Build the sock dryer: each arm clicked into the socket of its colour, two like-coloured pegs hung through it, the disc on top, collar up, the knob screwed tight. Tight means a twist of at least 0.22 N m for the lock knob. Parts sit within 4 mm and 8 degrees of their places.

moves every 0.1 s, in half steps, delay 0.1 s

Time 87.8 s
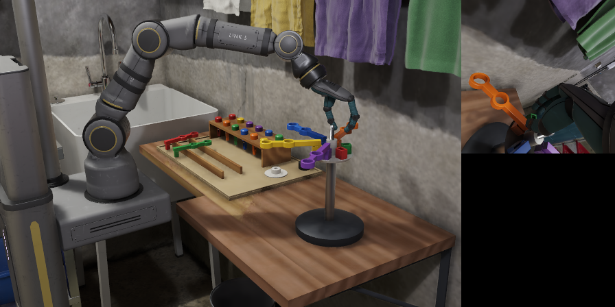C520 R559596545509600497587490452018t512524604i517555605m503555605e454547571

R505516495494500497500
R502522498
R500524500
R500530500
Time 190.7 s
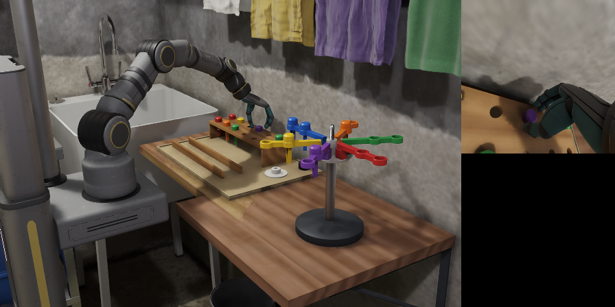C520 R519636679500600500600500499033t512517605i518562606m503562605e447565617

R500502498
hold
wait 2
Rt500504500i500496500m500497500
Rt500506500i500494500m500495500
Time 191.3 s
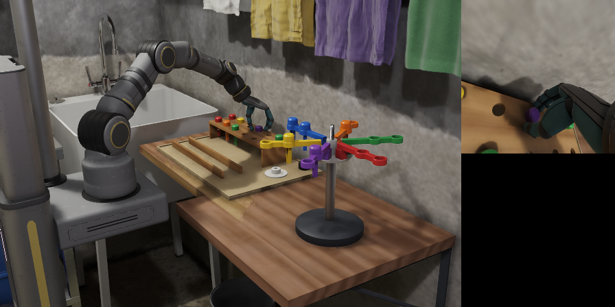C520 R519637680500600500600500500033t512517605i518562606m503562605e448565617

Ri500494500m500495500
Rt500505500i500493500m500495500
Rt500505500i500493500m500495500
Rt500499500i500499500m500495500
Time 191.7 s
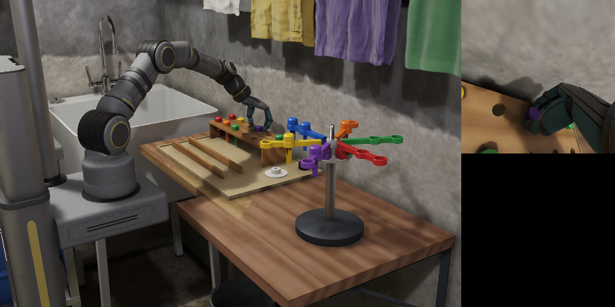C520 R519637679500600500600500500021t512522605i518555606m503555605e448565617

Ri500500499m500494500
Rm500496500
Rt501512498i500491498m500499499
Rt502519495i500487497m501498498
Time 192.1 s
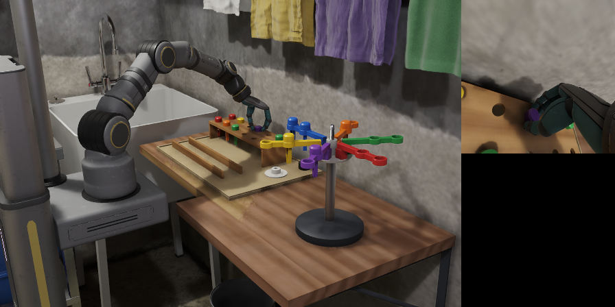C520 R519637679500600500600500500021t512520605i518555605m503551606e448565617

R500494498t501517496i500489497
R500470498t502517495i499488496m500496498
R502442498m500495498
R502412498
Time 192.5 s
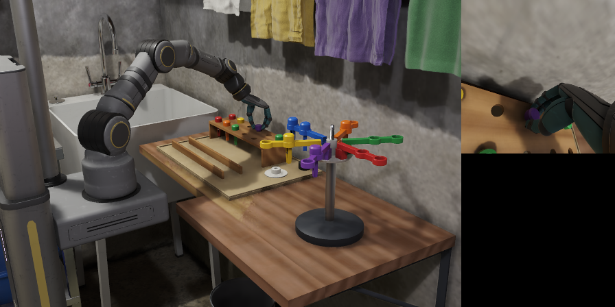C520 R519634679500600500600500500018t512523605i519553606m503552605e447565617

R503400492
R515402464500502502500
R527414431
R539428402500504500500
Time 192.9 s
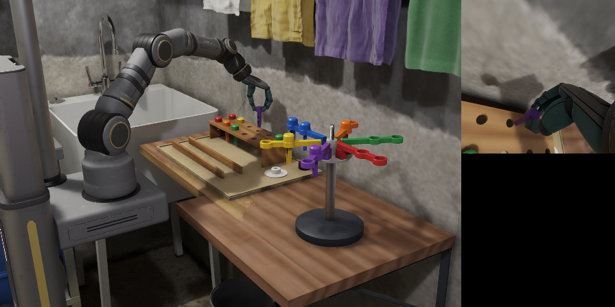C520 R520618676500600500600500499018t512523605i518553606m503552605e446560613

R543436389t502517495i499487496
R544442383500504500500t503519494i499486495
R544442381t503521493i498484494m501494497
R544444383498504502500t503522492
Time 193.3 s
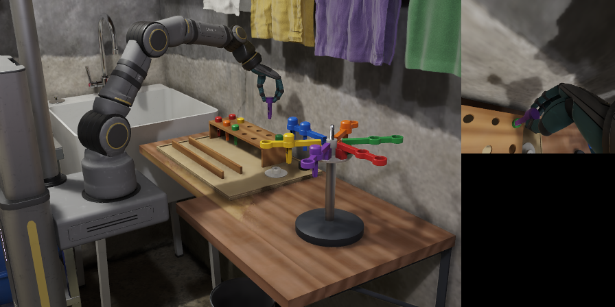C520 R528607657500600501600500497017t512523605i519553606m503552605e445551602

R546442383498504500500
R546444383500504500500t503522493m500494498
R544444381500504500500
R541446378500504500500
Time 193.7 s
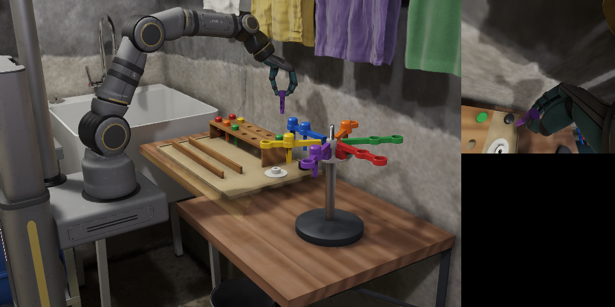C520 R536597636500600500600500495018t512523605i517553606m503552605e444546593

R537448378498504500500
R533452375498504500500
R531454373500504500500
R526458370500504500500
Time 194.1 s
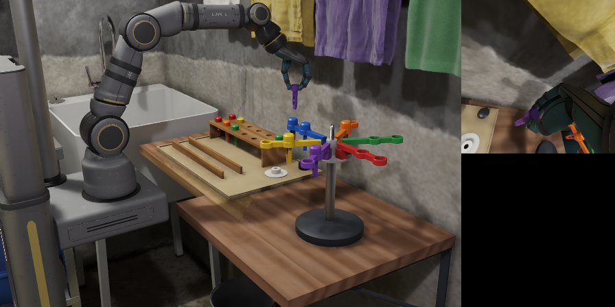C520 R542588615500600500600500493017t513523605i517553606m503552605e443544585

R520462369500504500500
R514466369500504500500
R510470368500504500500
R506474366500504500500t501522493i500483494
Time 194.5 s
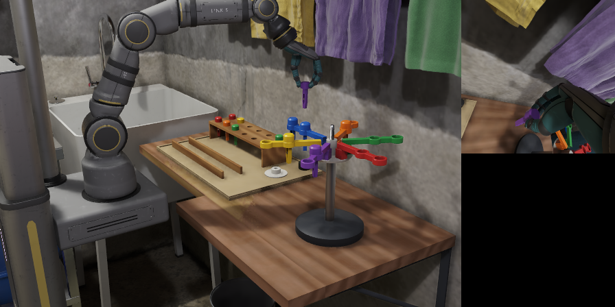C520 R545581592500600500600500490017t513523605i517553606m503552605e442543579

R500478365500504500500
R494482364500504500500
R488488363498504500500
R484492365498504500500
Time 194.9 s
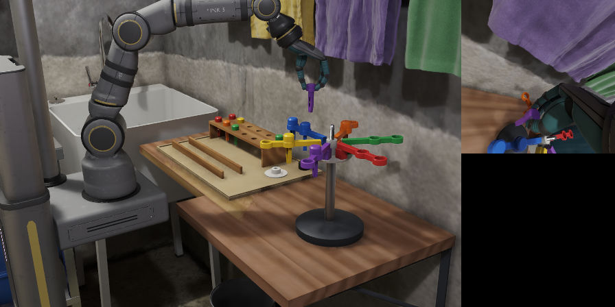C520 R545577567500600500599500488017t511523605i518553606m503552605e442542574

R480496366500504500500
R478498366500504500500
R476500366500504502500
R476498366500504500500
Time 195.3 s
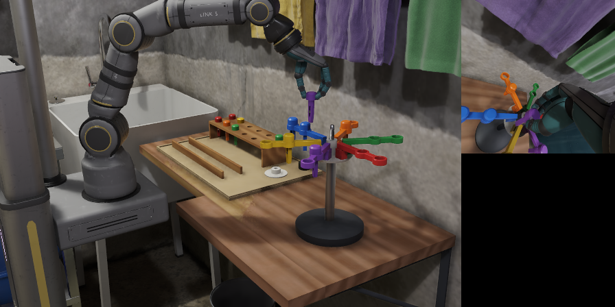C520 R542577543500600500599500486017t511523605i518553606m503552605e442542569

R474500365500506500500
R474500367
R475502373498504500500
R480516396
